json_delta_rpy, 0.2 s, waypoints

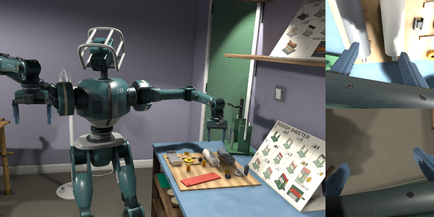R 332 -362 323, 0 -1 -100, 34 94 -1, 110. L 344 549 132, -3 7 -100, -58 -82 -4, 68. Base. Camera 1455 -366 630, -87 44 -23, 45 89 4

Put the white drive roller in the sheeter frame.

{"right": {"position": {"x": 0.0, "y": 0.0, "z": 0.1}}, "left": {"position": {"x": 2.8, "y": -23.6, "z": -2.6}, "rotation": {"roll": -3.2, "pitch": -1.2, "yaw": 16.0}}, "base": {"forward": -0.1, "left": 0.2, "turn_left": 0.0}}
